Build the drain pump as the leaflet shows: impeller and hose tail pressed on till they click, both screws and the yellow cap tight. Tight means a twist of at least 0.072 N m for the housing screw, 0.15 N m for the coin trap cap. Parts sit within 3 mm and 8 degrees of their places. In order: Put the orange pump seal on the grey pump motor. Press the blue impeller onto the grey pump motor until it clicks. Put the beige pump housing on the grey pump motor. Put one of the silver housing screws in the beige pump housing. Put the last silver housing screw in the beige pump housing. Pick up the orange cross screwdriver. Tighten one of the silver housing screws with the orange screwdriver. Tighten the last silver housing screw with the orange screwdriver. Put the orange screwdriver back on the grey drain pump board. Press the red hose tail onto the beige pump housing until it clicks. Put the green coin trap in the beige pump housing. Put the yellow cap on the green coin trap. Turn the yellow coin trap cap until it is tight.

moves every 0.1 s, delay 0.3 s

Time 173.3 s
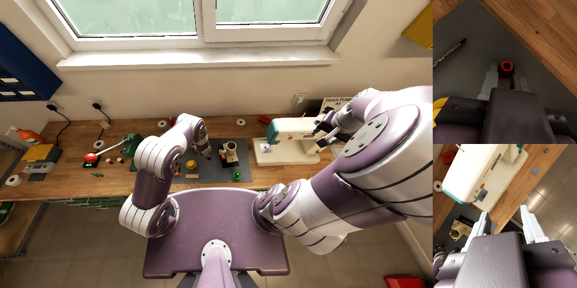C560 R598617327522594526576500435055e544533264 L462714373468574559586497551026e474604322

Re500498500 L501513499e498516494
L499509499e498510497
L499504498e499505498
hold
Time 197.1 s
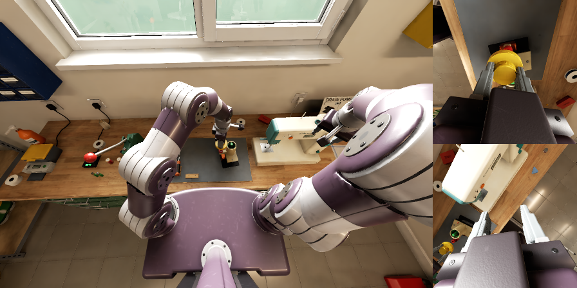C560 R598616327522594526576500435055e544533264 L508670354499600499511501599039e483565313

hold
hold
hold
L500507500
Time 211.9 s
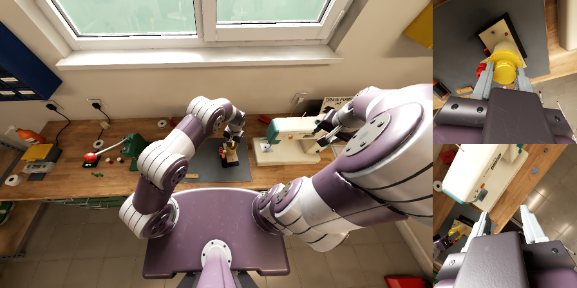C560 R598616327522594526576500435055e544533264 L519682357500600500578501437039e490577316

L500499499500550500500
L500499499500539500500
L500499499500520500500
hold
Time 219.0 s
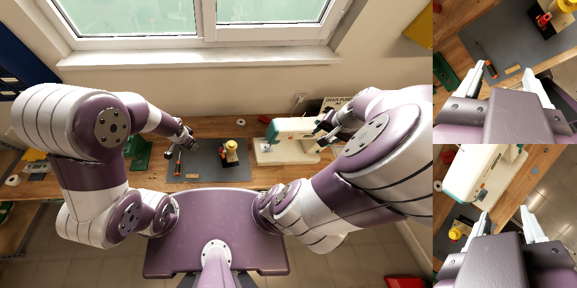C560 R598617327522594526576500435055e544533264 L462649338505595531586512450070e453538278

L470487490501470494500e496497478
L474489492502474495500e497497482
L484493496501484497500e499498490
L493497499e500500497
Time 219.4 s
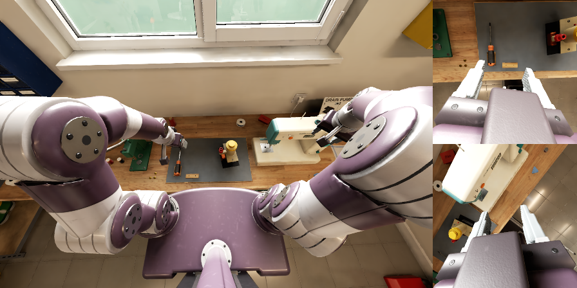C560 R598617327522594526576500435055e544534264 L449643333500594533600502493070e450536269

L498499501e500500500
L499500501500500501500e500500501
Le500500501
hold
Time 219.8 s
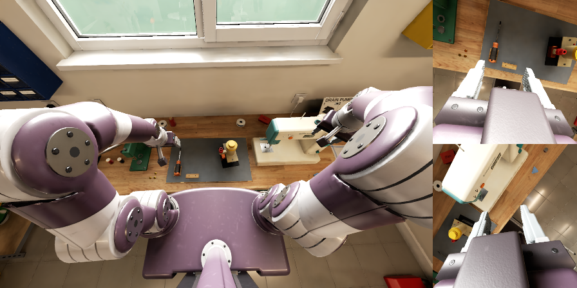C559 R598617327522594526576500435055e544534264 L445642332498594534600499508070e450535266

hold
hold
hold
hold
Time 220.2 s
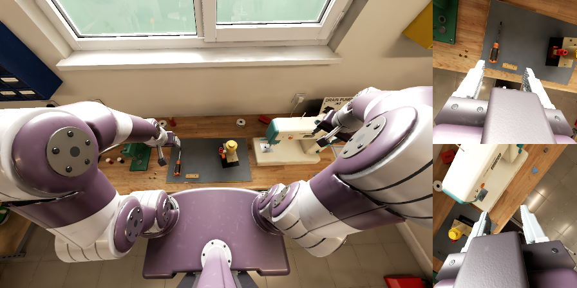C559 R598617327522594526576500435055e544534264 L445642332498594534600500508070e450535267

hold
hold
hold
hold
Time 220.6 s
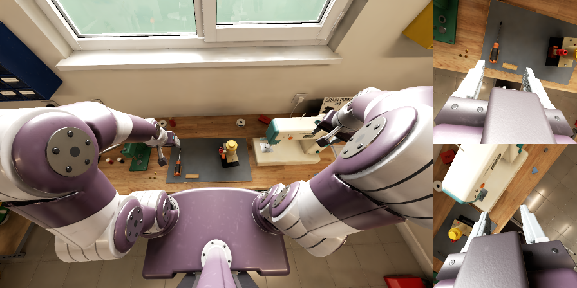C560 R598617327522594526576500435055e544534264 L445642332497594534600500508070e450535267

hold
hold
hold
hold
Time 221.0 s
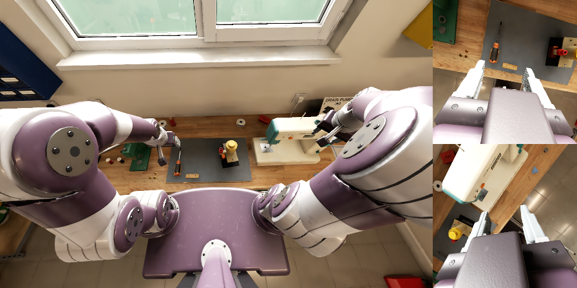C560 R598617327522594526576500435055e544534264 L445642332497594534600500508070e450535267

done
